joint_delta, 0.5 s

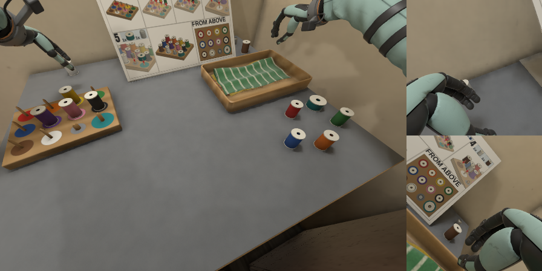R joints 110 56 -61 48 106 -52 5, 850 -234 108, 34 14 -93, 85 38 37, 14, tips 13 26 104, 17 53 105, 4 53 105. L joints 116 86 -80 87 98 -77 101, 719 372 96, 22 -28 -93, -77 -64 1, 42, tips 13 -12 105, 18 -66 105, 3 -67 106. Torso joints 53. Base. Head 0 28. Camera 305 1 315, 60 0 -80, 0 -100 0

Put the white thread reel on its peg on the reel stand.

R499500500500501500499500t500500500i500500500m500500500 L488369489198492540395501t500499500i500500500m500500500 B500500500
